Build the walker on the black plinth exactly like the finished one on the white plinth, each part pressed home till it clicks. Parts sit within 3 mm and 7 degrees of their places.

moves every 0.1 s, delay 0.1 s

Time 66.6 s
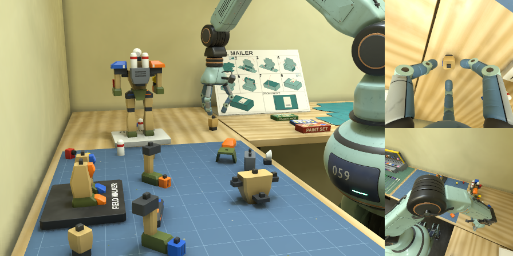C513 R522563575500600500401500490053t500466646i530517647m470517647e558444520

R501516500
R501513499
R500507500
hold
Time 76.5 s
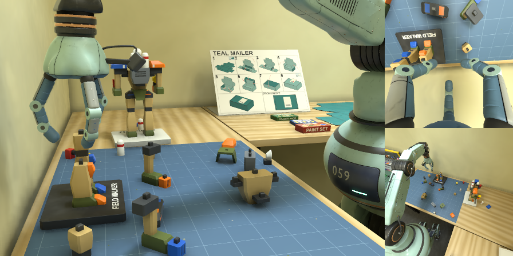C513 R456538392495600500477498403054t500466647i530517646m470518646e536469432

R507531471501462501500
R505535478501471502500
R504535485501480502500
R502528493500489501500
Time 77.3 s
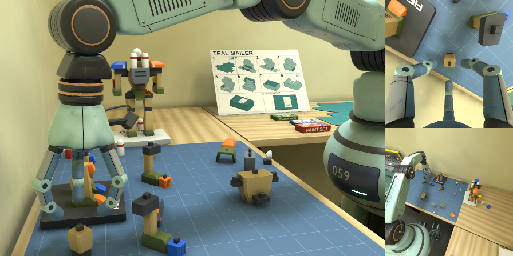C513 R459559379493600498533500406054t500466647i530517646m469518646e536479426

hold
R500505500
R500512500
R500517500
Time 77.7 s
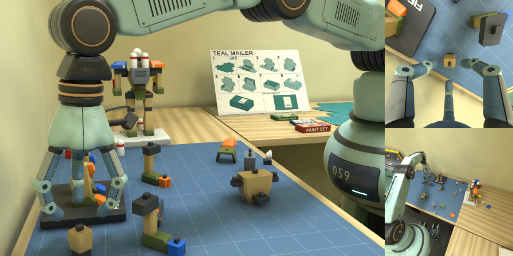C513 R459561379493600498534500406054t500466647i530517646m469518646e536480426

R500519500500500499500
R500518500
R500514500
R500507500
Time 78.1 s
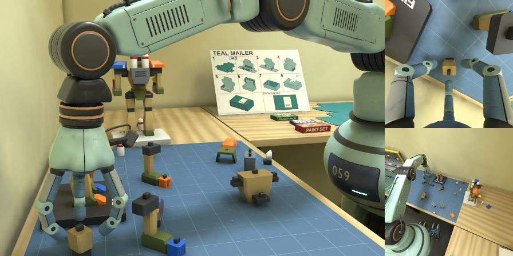C513 R459569379494600498534500406054t500466647i530517646m469518646e535485425

R500502500
hold
hold
Rt500505500i497498500m504498500
hold
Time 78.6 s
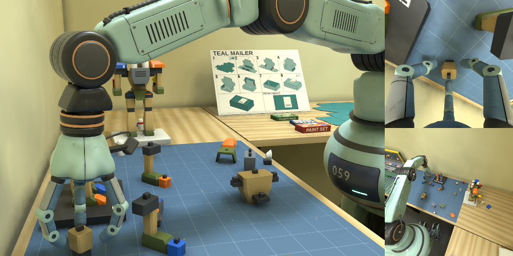C513 R459569379494600498534500406053t500466647i530517646m470517646e535485425

Rt500505500
Rt500505500i497498500m504498500
Rt500505500i497498500m504498500
Rt500505500m504498500
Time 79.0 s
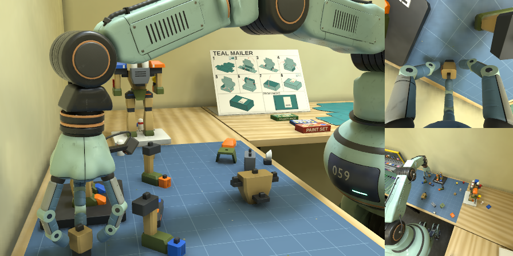C513 R459569379494600498534500406040t500474647i526515646m475514646e535485425

Rt500505500i497498500m504498500
Rt500505500i497498500m504498500
Rt500505500i497498500m504498500
Rt500505500i497499500m504498500
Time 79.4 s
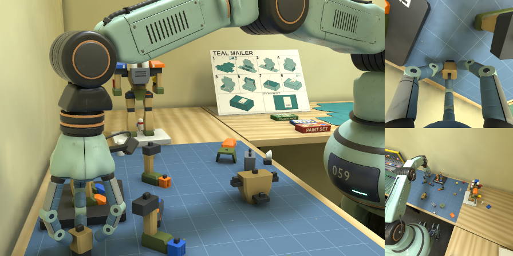C513 R459569379494600498534500406032t500479647i523513646m479513646e535485425

Rt500499500i497499501m499500500
Rt500499500i497499501
Ri496498501
Rt500506498i495497498m507496498
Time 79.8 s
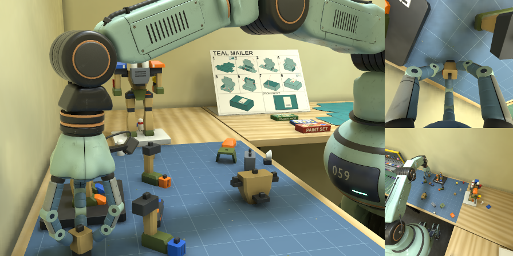C513 R459569379494600498534500406031t500479647i520512647m478513647e535485425

Rt500511496i490494495m513492495
Ri490494494m513492494
R500499500t500510496
R500494500m512493495
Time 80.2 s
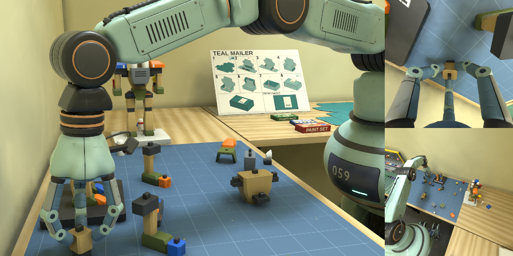C513 R459569379494600498534500406027t500481646i519511646m480512646e535485425

R499488502500502500500i491496496
R498479506499510500500
R497472511499520499500
R496469516500530498500
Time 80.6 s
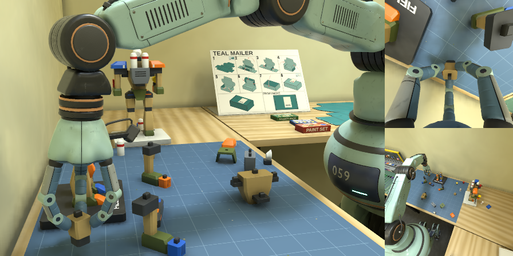C513 R458559383494600498512499401027t500481646i519511646m480513646e535479427

R495471519500536498500t500510496i489494495m513491494
R494474521500539498500t500511495i487493494m515490493
R495477521500540498500t500513494i485493493m517489492
R494479522500541499500
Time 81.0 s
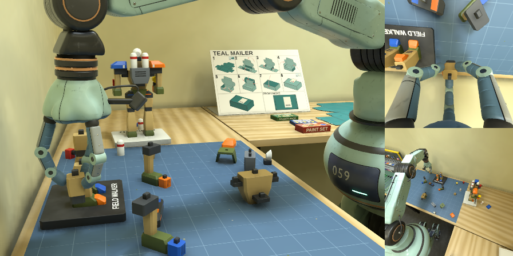C513 R456547392496600501454499411027t500482646i519511646m480513646e535474431

R494481521500541499500
R494483521501540499500m517489491
R494485521501540499500
R494487521501540500500
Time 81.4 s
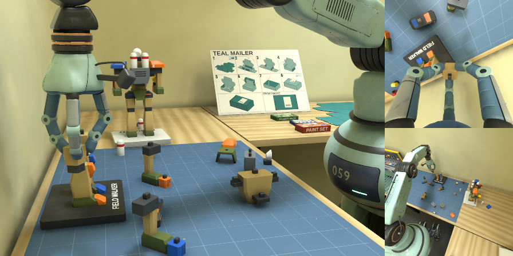C513 R453540401499600503411500454027t500482646i519511646m480513646e533473435

R495489521502540500500
R495492521502540500500
R494495520502538500500
R495500517502532501500
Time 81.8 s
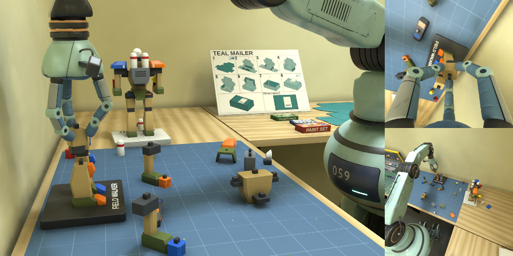C513 R452537409501600506400501504027t500482646i519511646m480513646e531474439

R497505513501524501500
R498508508501515500500
R499510504501508500500t500510495i488495495m515490493
R499507501t500508496i491497496m512492494
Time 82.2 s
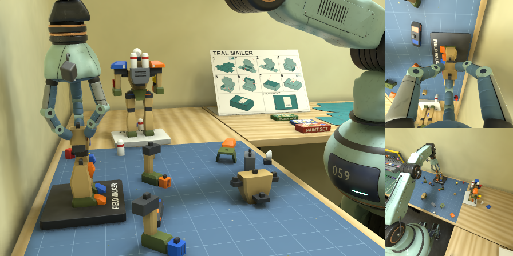C513 R451540414502600507405500530027t500482646i519511646m480513646e530475440

R500502500
hold
hold
R500501499
R501501499
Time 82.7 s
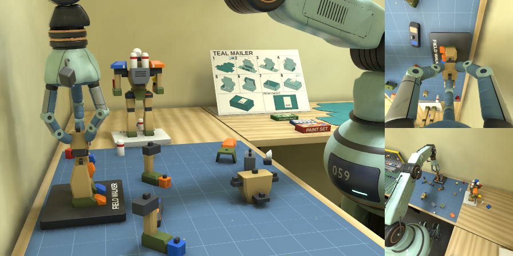C513 R451541414502600507405500530027t500482646i519512646m480513646e530475440

R501501499499500499500
R501501499
R500504499
R500505499
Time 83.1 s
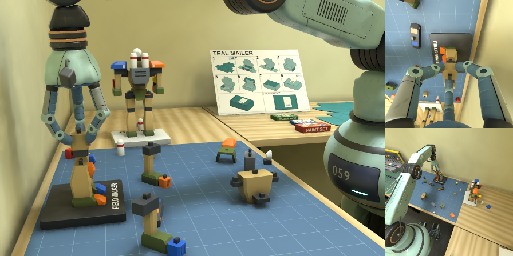C513 R451542413503600507405501530027t500482646i519512646m480513646e530475440

R500506500
R500505500
R500504500
hold
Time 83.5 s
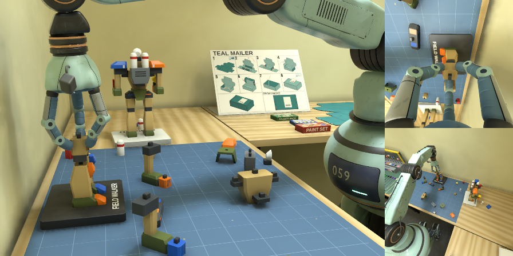C513 R451544413503600507405501530027t500482646i519512646m480513646e530476440

R500500500
hold
R500500500t501511495i488495495m516490492
R500502500t501516492i481491491m523486487
R500504500t501518491i479490489m525485485
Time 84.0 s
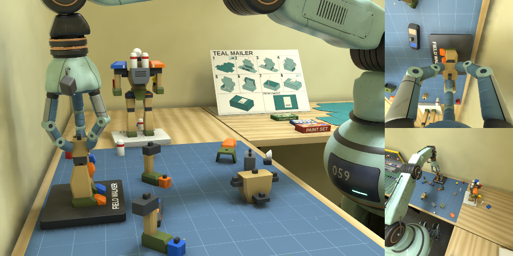C513 R451544413503600507405501530027t500482646i519511646m480513646e530476440

R500506500t501518491
R500506500t501517491
R500508500t501520490i476489487m527483483
R500511500t501522488i474487485m530482480
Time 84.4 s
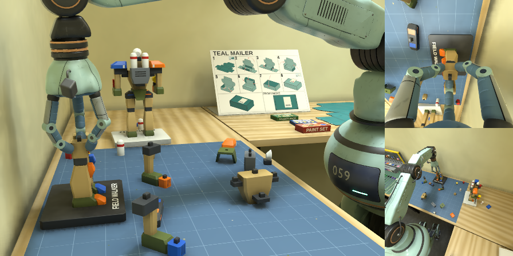C513 R451545413502600506405500530026t500483645i519511645m480513646e530475440

R500513500t501524486i471486482m532480477
R499515500i471483480m531481479
R499516500
R499501500500500500500i472483481
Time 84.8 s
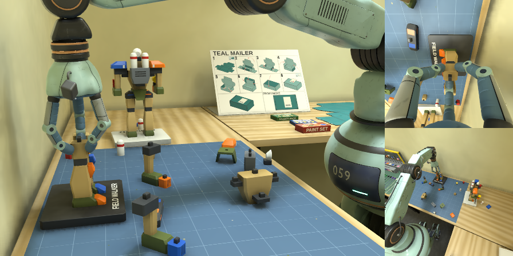C513 R451546413502600506405500530025t500483645i518511645m480513645e530476440

R499501500500500499500
hold
hold
hold
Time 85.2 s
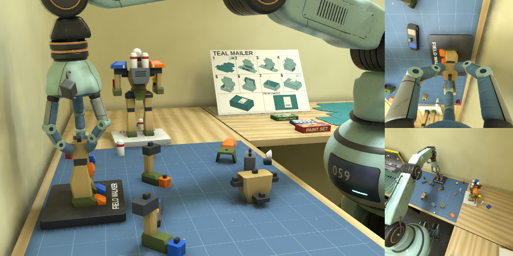C513 R451545413503600506405501530025t500483645i518511645m480513645e530476440

hold
R500500500t500518491i478487487m524485486
R500499500t500506497i492495496m509494496
R500498500t500499500i501500500m499500500
Rt500497500i502502500m498502500
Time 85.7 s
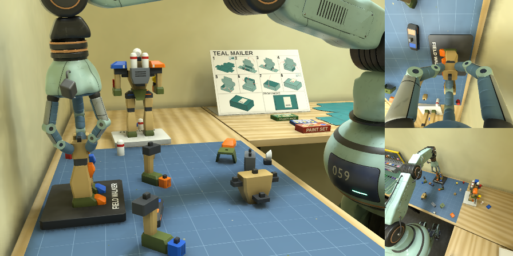C513 R451545413503600506405501530028t500481646i520511645m479513646e530475440

R500498500t500497500i502502500m498502500
R500497500
R500492500
R501487500t500497500m501499500
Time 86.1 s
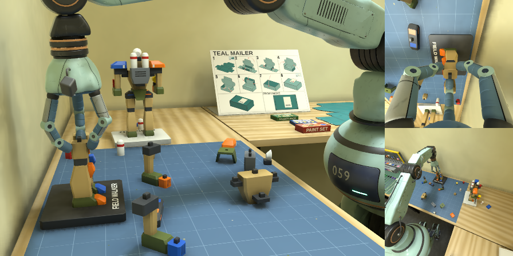C513 R451543413503600506405501530033t500479646i521513645m477515646e530475440

R506483499500498500500t500496500i501500500m500499500
R515483498499496500500t500496501i501500501
R527492497498493500500t500497501
R539505497498490500500i501501501
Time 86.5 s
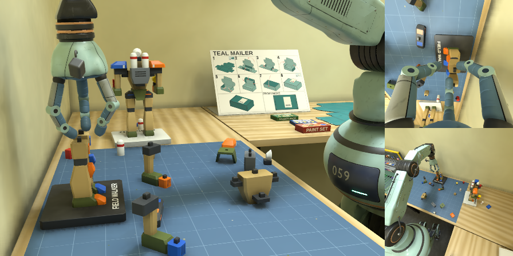C513 R460538412502600505403501522036t500474647i523513646m478514646e536461441

R546519496498488500500
R549530495497487500500m499500501
R542536497497489500500
R533537498498492500500
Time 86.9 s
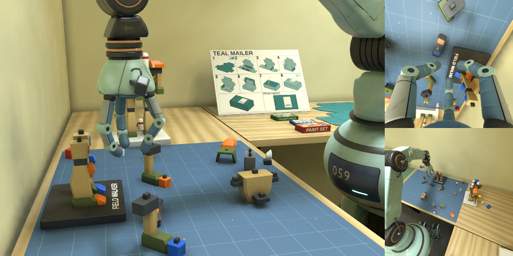C513 R477549410500600501400500506037t500474647i523513646m477514647e547446442

R520531498499495500500
R509521499
R503511500
hold
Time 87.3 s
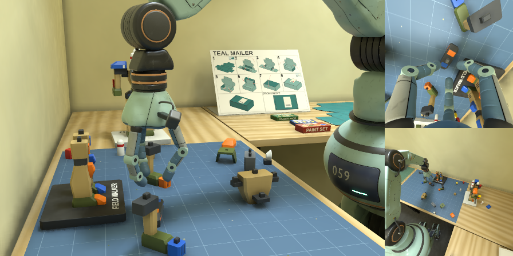C513 R483559409500600500400500502038t500474647i523513647m477514647e547446440

R500501500
hold
hold
R500504501500499500500
R500510502
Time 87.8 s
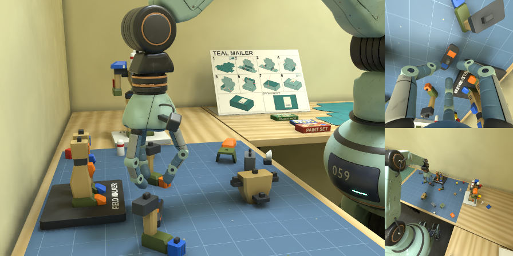C513 R483559409500600500400500502038t500474647i523513647m477514647e546447440

R500516502
R501519501
R501517500
R500514500
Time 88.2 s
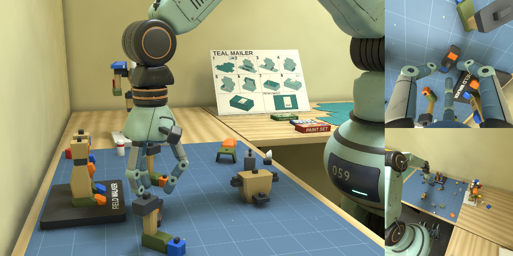C513 R484567410501600500400500501038t500474647i523513647m477514647e544450439

R500508500
R500503501
hold
R500500500
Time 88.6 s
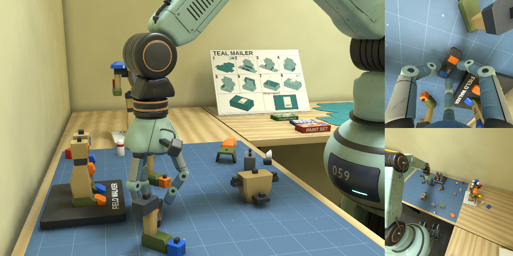C513 R483569410500600500400500501038t500474647i523513647m477514647e543451439

Rt500504500i497498500m503498500
Rt500505500i496497500m505497500
Rt500505500m505497500
Rt500505500i496497500m505497500
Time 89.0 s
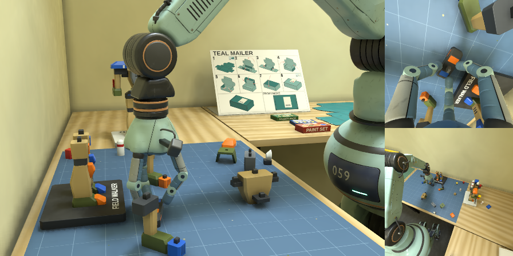C513 R483569410500600500400500501028t500479647i519511647m481511647e543451439

Rt500505500i496498500m505497500
Rt500505500i496498500m505497500
Rt500505500i496498500m505497500
Rt500505500i496498500m505497500
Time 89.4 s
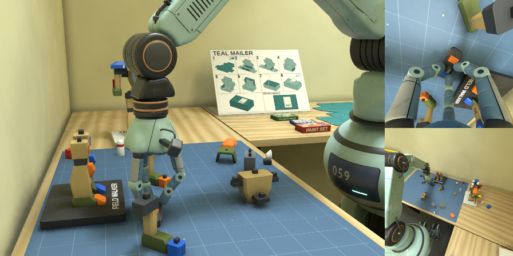C513 R483569410500600500400500501017t500485647i515509647m486508647e543451439

Rt500505500i496497500m505497500
Rt500505500i496497500m505497499
Rt500505500i495497500m505496499
Rt500501500i495498500m501499500
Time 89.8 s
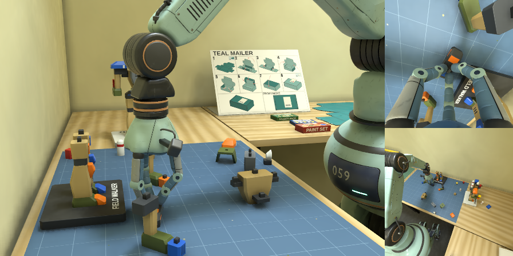C513 R483569410500600500400500501008t500489647i511506647m490506647e543451439

Rt500503498i497499498m504498498
Rt500507496i492496495m509495494
Rt500509495i491494493m511493493
R500495500t500508496
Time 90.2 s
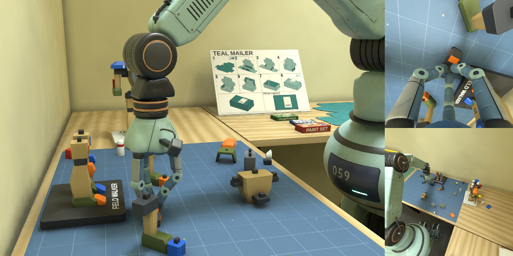C513 R483569410500600500400500501006t500490646i510506646m491506647e543451439

R500487500i491495495
R497474501
R493462502500499500500
R486452505500497500500
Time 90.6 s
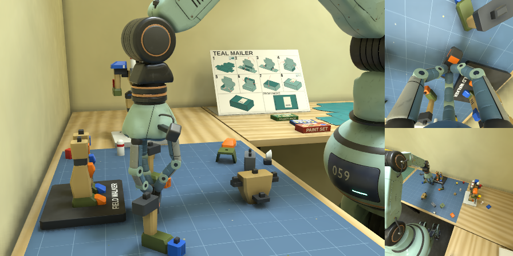C513 R482559411500600500400500501006t500490646i510506646m491506646e546446441

R477446507500496500500
R469448509500495500500
R463453510500493500500t500509495i489493494m511493493
R458460512500492500500t500510495i488493493m513492492
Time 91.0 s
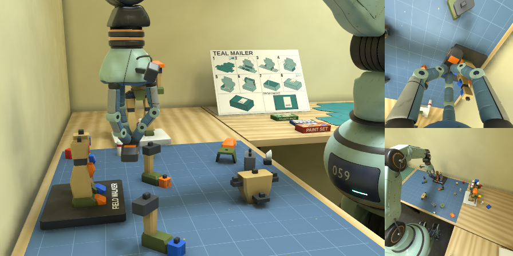C513 R467534415500600500400500491006t500490646i510506646m491506646e545445445

R455467513500491500500t500511495m513491492
R458481512500492500500
R465496511500494500500i487492493
R478508507500496501500i487492492
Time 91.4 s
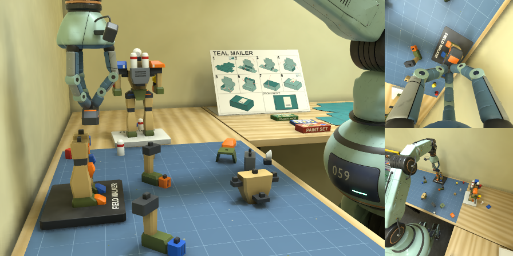C513 R450527420501600500402500480005t500490647i510506646m491506646e534461446

R489513503500498501500
R496510500
hold
hold
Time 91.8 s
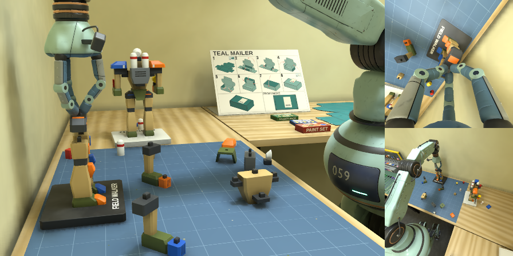C513 R448530420500600500402500479005t500490647i510506646m491505646e532466447

hold
R500502501501502499500
R500503502502503498500
R500505501502502498500
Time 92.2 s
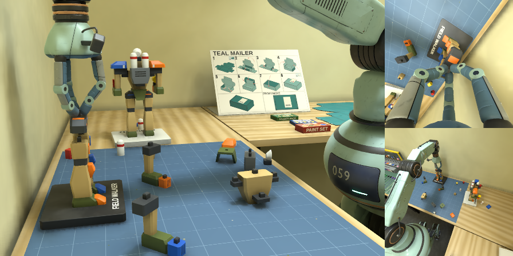C513 R449531421502600501402502482005t500490647i510506646m491505646e531468446

R500506500
R500507500
R500506500
R500503500
